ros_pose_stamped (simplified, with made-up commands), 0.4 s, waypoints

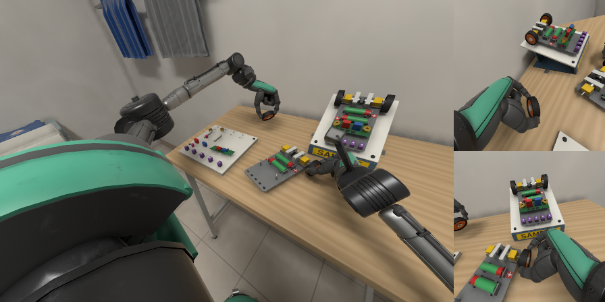R 508 195 893, 13 70 -71, 99 -17 1, 27, tips 16 17 125, 15 73 125, 6 46 62, -10 43 56, -22 41 51. L 591 449 948, -4 -16 -99, -91 41 -3, 30, tips 15 -15 124, 14 -75 125, 7 -45 63, -10 -43 56, -22 -42 51. Base. Head 52 33. Camera 133 70 1258, 41 66 -63, 77 -62 -14
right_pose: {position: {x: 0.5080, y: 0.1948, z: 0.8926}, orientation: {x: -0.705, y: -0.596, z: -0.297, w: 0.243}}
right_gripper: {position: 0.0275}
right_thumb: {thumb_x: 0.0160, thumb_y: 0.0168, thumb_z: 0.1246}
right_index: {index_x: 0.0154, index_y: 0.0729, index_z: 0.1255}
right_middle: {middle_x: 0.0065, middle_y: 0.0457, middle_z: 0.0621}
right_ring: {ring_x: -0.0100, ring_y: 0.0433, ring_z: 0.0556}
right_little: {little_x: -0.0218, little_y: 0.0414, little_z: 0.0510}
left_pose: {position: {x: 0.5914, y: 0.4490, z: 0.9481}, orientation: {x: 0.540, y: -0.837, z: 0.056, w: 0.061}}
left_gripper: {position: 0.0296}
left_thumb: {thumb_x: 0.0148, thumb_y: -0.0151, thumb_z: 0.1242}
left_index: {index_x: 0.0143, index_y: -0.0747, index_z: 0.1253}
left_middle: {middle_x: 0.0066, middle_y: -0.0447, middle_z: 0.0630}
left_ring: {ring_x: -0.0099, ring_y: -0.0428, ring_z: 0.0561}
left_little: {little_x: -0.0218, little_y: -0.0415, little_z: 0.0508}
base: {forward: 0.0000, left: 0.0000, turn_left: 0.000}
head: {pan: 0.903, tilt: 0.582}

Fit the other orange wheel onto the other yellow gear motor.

right_pose: {position: {x: 0.5075, y: 0.1945, z: 0.8896}, orientation: {x: -0.706, y: -0.596, z: -0.294, w: 0.243}}
right_gripper: {position: 0.0123}
right_thumb: {thumb_x: 0.0155, thumb_y: 0.0369, thumb_z: 0.1211}
right_index: {index_x: 0.0171, index_y: 0.0540, index_z: 0.1208}
right_middle: {middle_x: 0.0065, middle_y: 0.0457, middle_z: 0.0620}
right_ring: {ring_x: -0.0102, ring_y: 0.0436, ring_z: 0.0554}
right_little: {little_x: -0.0214, little_y: 0.0414, little_z: 0.0510}
left_pose: {position: {x: 0.5674, y: 0.4088, z: 0.9471}, orientation: {x: 0.572, y: -0.789, z: 0.146, w: 0.170}}
left_gripper: {position: 0.0145}
left_thumb: {thumb_x: 0.0154, thumb_y: -0.0402, thumb_z: 0.1191}
left_index: {index_x: 0.0182, index_y: -0.0498, index_z: 0.1185}
left_middle: {middle_x: 0.0066, middle_y: -0.0448, middle_z: 0.0630}
left_ring: {ring_x: -0.0101, ring_y: -0.0426, ring_z: 0.0558}
left_little: {little_x: -0.0214, little_y: -0.0415, little_z: 0.0507}
base: {forward: -0.0001, left: 0.0002, turn_left: 0.000}
